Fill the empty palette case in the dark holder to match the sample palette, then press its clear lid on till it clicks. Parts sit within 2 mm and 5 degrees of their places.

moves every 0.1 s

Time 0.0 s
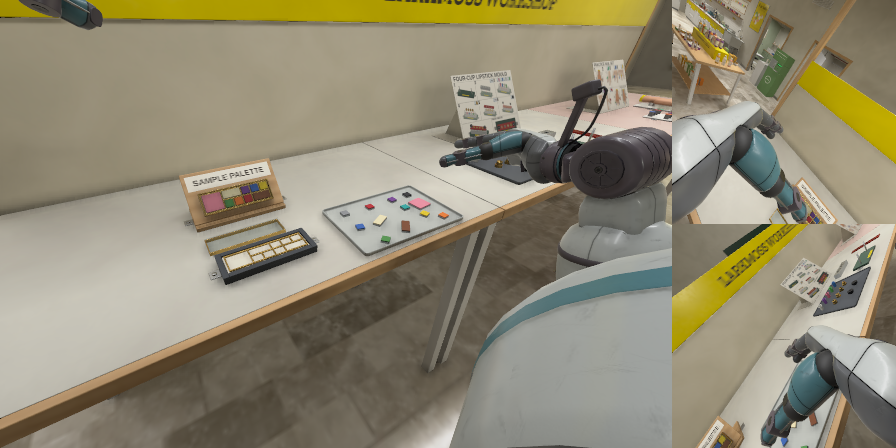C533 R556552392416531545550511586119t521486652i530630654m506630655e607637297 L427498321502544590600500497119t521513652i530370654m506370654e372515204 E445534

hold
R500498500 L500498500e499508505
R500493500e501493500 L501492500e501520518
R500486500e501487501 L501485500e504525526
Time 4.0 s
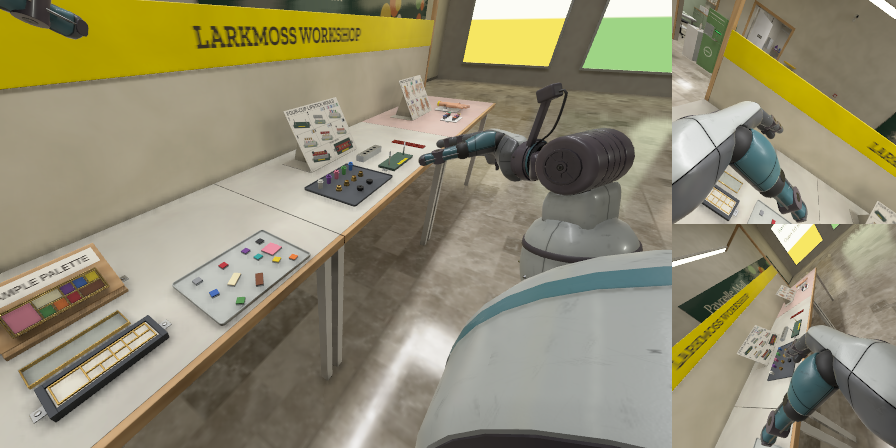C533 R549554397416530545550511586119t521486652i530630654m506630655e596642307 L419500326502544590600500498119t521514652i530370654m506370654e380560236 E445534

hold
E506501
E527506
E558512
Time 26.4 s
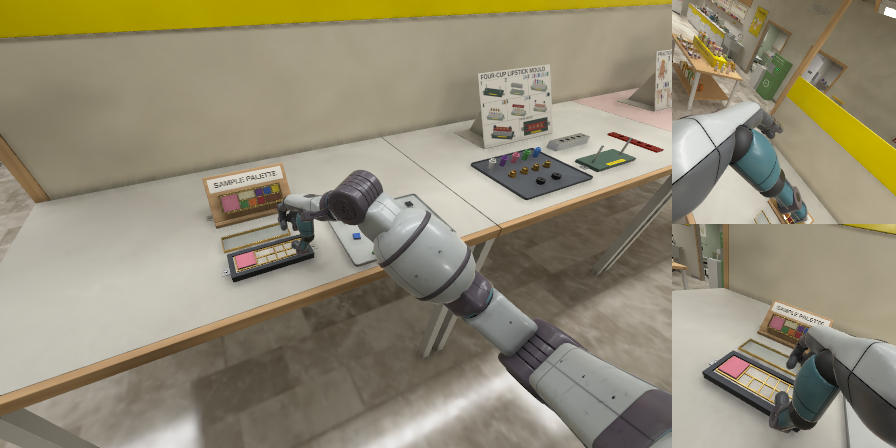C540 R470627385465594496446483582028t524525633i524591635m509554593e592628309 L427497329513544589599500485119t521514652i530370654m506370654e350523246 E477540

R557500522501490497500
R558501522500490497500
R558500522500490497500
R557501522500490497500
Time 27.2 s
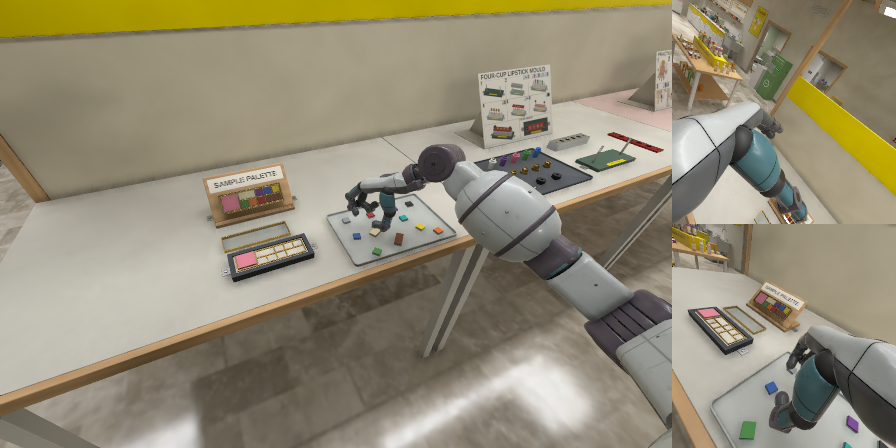C540 R518628404476596486425491565028t524525633i524591635m509554593e619608310 L427497329513544589599500485119t521514652i530370654m506370654e350523246 E477540

R528517513490496497500
R515520507494498498500
R505515502497500499500
R501505500
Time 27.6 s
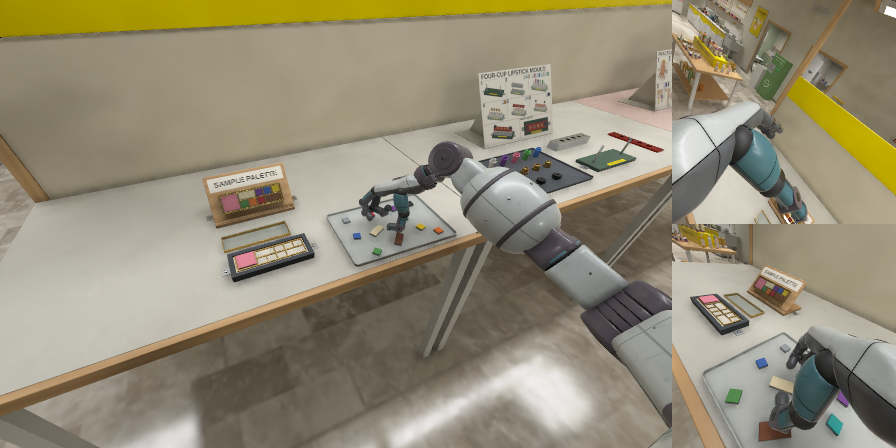C540 R527634407479594475422499563028t524525633i524591635m509554593e618607312 L427498329513544589599500485119t521514652i530370654m506370654e350523246 E477540

hold
R500501500
hold
hold
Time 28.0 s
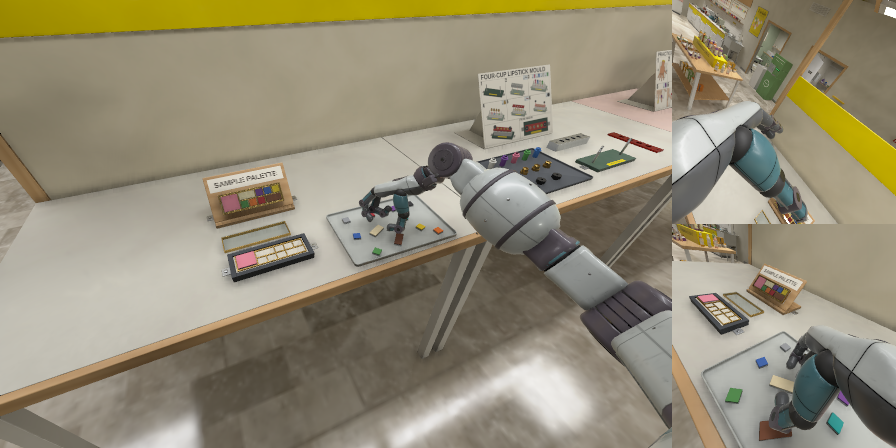C540 R527635407479594475422499563028t524525633i524591635m509554593e618607312 L427497329513544589599500485119t521514652i530370654m506370654e350523246 E477540

R500501500t499502500i500498500
R500503500t500505500i501495500
R499504499t500505500i501495500
R498504499t500504500i501495500
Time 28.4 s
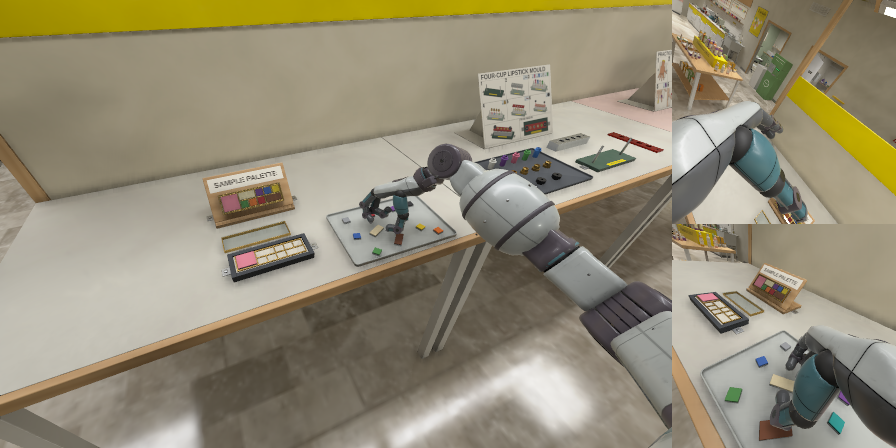C540 R527636407479594475422499563022t524529633i525587635m509554593e617608312 L427497329513544589599500485119t521514652i530370654m506370654e350523246 E477540

R498504500t500503500i501495500
R498505500i500495500
R498505500t500502500i500495500
R498505500t500503500i501495500
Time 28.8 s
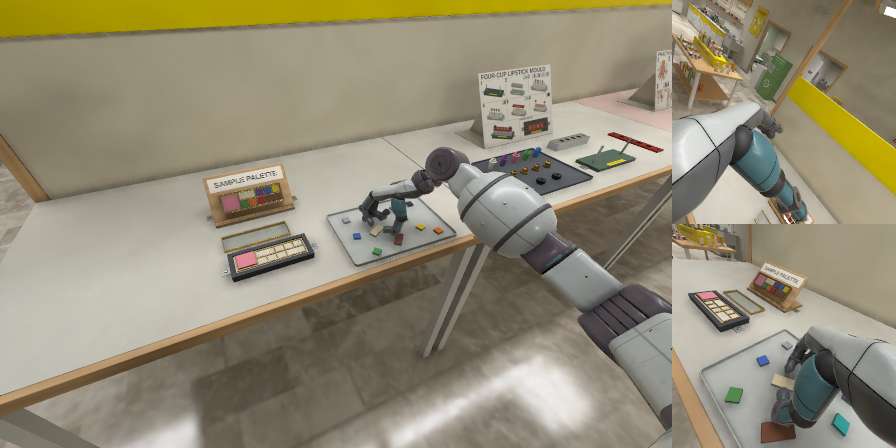C540 R526638407479594475422499563015t524532633i526581635m509554593e617608312 L427497329513544589599500485119t521514652i530370654m506370654e350523246 E477540

R497505500t500503500i501495500
R497506500t500504500i501495500
R498504500t500504500i500495500
Rt500504500i500495500
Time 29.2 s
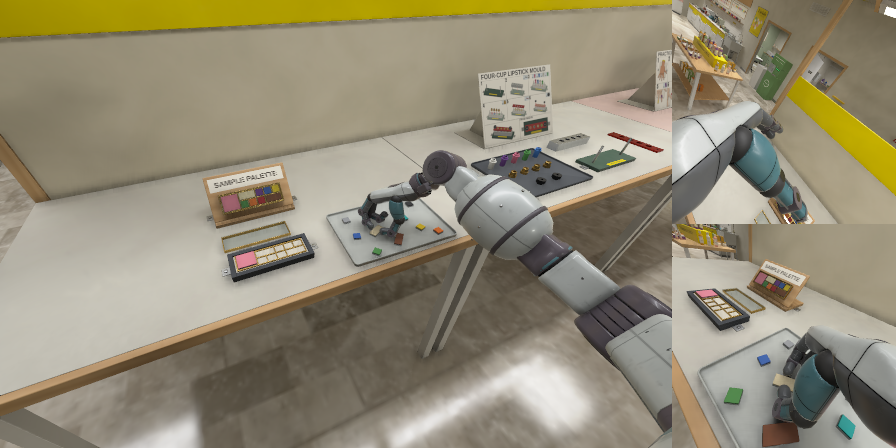C540 R525640407479594475422499563008t524536634i527575635m509554593e616609312 L427497329513544589599500485119t521514652i530370654m506370654e350523246 E477540

Ri500495500
Rt500499500i500499500
Rt500501498i501498498m500500499
Rt500504497i501496497m500500496
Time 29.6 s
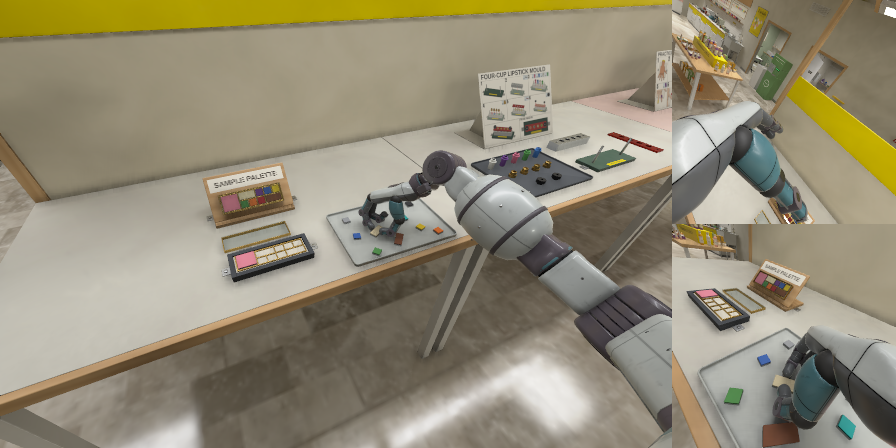C540 R525640407479594475422499563006t524537634i527572636m509554593e616609312 L427497329513544589599500485119t521514652i530370654m506370654e350523246 E477540

Rt500505497i501495497
Rt500505498m500500496
Rt501507498i501494498m500500496
Rm500500496
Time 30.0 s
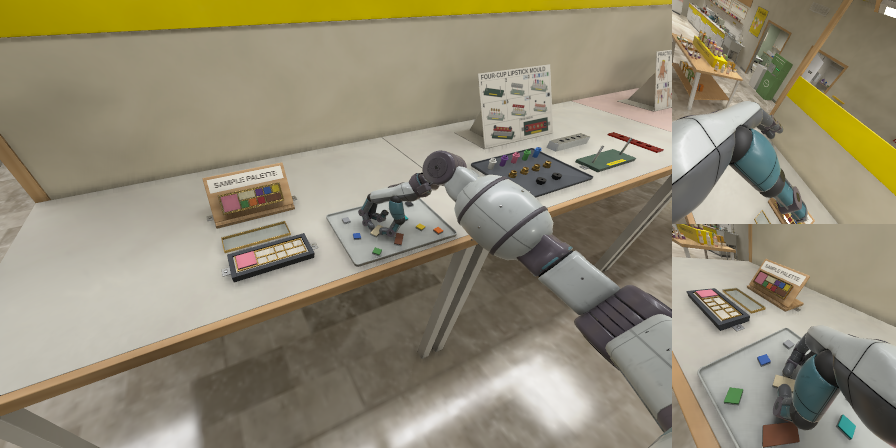C540 R525640407479594475422499563006t524537633i527572635m509554587e616609312 L427497329513544589599500485119t521514652i530370654m506370654e350523246 E477540

Rm500500496
hold
R500496500i501493497m500500496
R499491500
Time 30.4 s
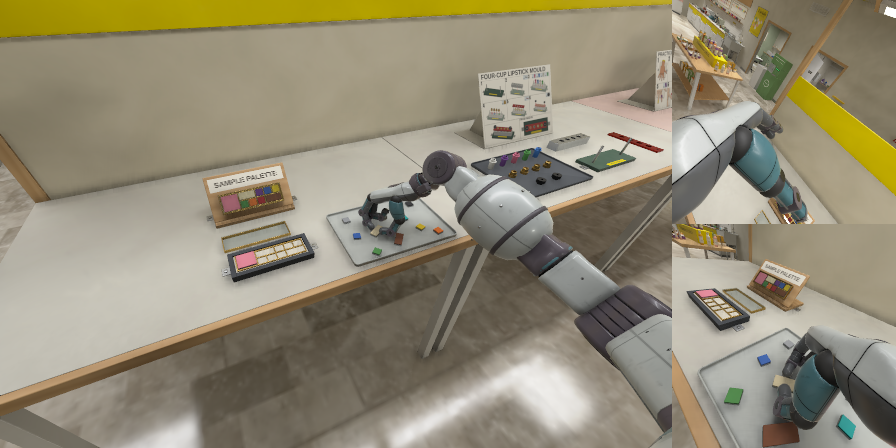C540 R525639407479594475422499563006t524537634i527572636m509554583e616609312 L427497329513544589599500485119t521514652i530370654m506370654e350523246 E477540

R495482498501500500500m500500497
R488476496503501500500m500501498
R473476490508504502500
R458483484512507504500
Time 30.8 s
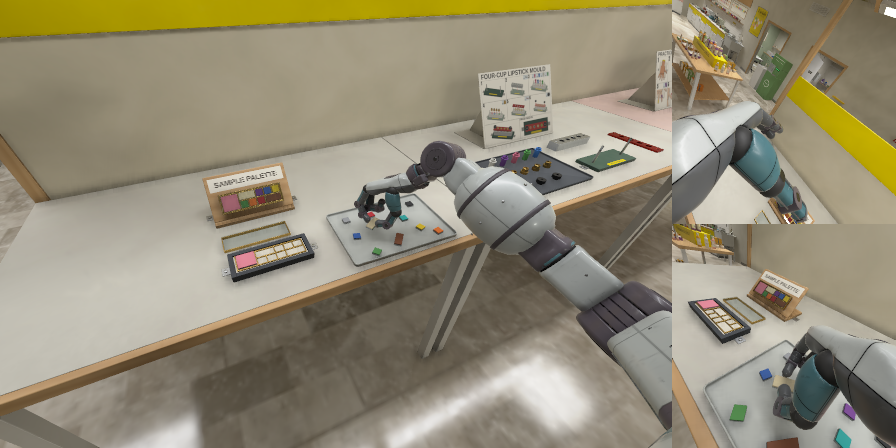C540 R519631405477595481424495565006t524537634i527572636m509555579e617608312 L427497329513544589599500485119t521514652i530370654m506370654e350523246 E477540

R448492480510510505500
R444497480506511505500
R442500481502512505500
R442501482500512504500
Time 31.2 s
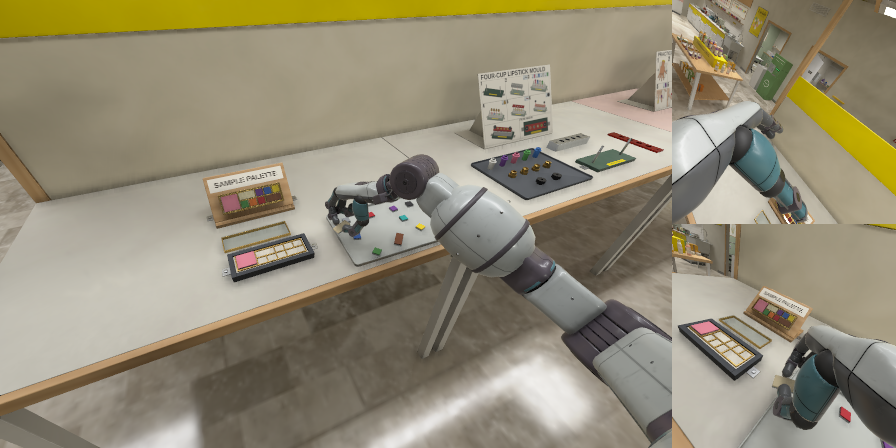C540 R496629397469595494436484575006t524537634i527572636m509555579e610617309 L427497329513544589599500485119t521514652i530370654m506370654e350523246 E477540

R442500482499513504500
R442500481499513504500
R442500480498512503500
R443500481497511502500
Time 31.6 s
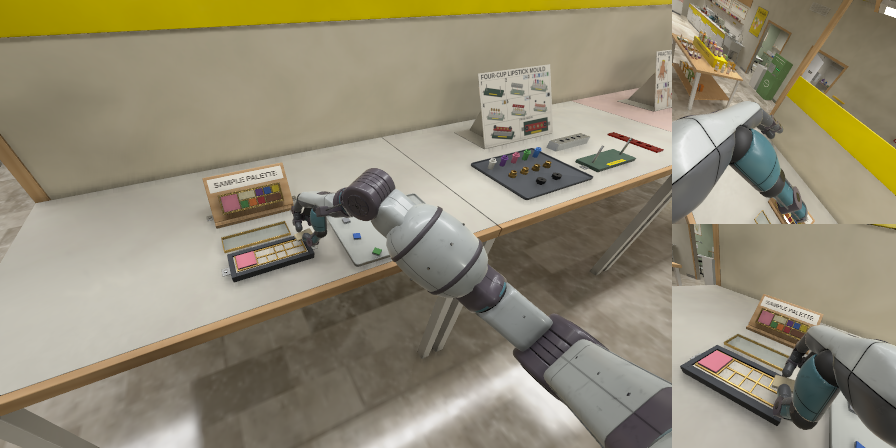C540 R471629389464593497451484586006t524537634i527572636m509555579e592628309 L427497329513544589599500485119t521514652i530370654m506370654e350523246 E477540

R446502484494510499500
R452505487491508496500
R465509491491505494500
R479513495493503494500
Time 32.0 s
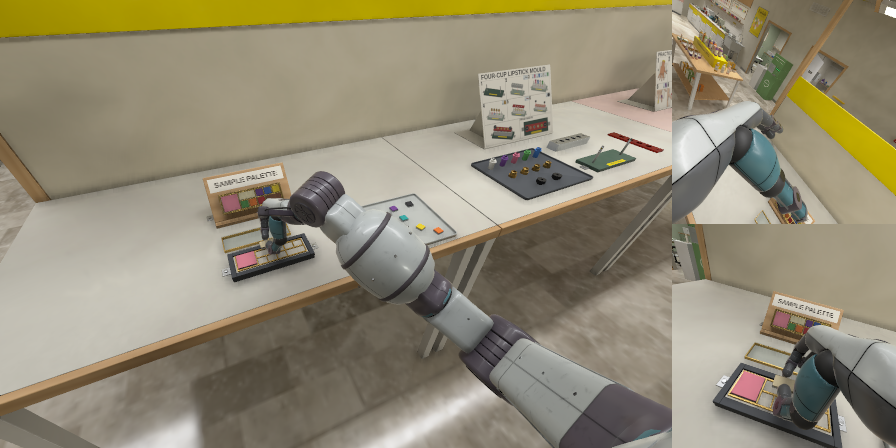C540 R452631383467594491461495592006t524537634i527572636m509555579e571632312 L427498329513544589599500485119t521514652i530370654m506370654e351523246 E477540

R491510498496501497500
R497505499
R501501500500500500500
hold
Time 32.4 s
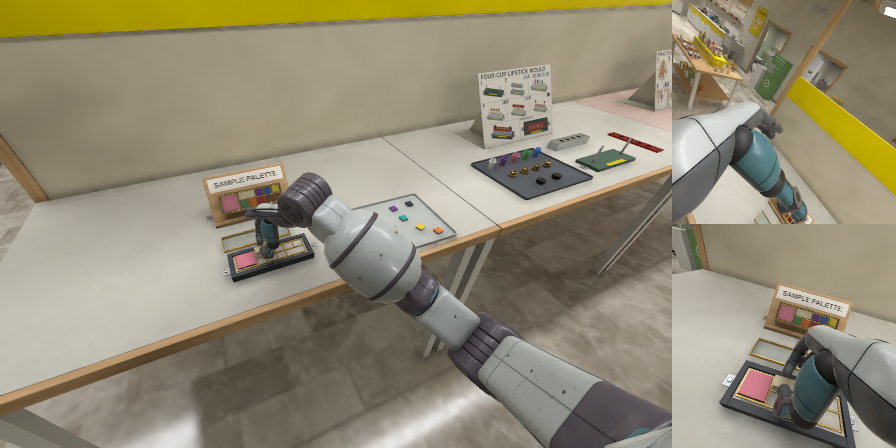C540 R449634382469594487462500593006t524537634i527572636m509555579e567632313 L427497329513544589599500485119t521514652i530370654m506370654e350523246 E477540

hold
hold
hold
R500502500500501500500
